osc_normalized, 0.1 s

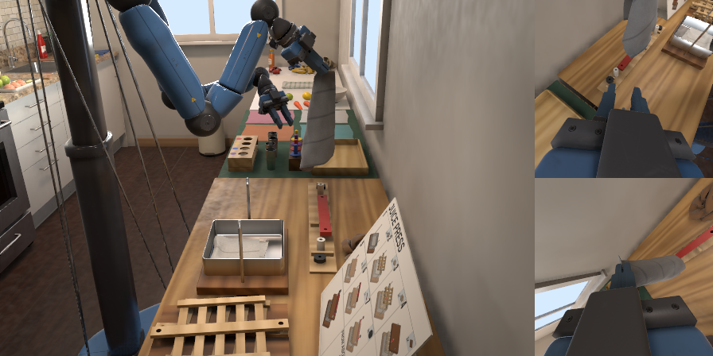R 567 -114 457, 72 5 -69, -53 -60 -60, 2. L 505 158 225, 29 -75 -59, -95 -28 -11, 30. Base. Camera 232 -1426 709, 12 91 -40, 99 -14 -3

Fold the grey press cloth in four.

[-0.032, 0.020, 0.001, 0.077, -0.001, -0.059, 0.99, 0.017, -0.026, 0.004, -0.075, -0.006, -0.021, 0.36, 0.000, 0.000, 0.000]
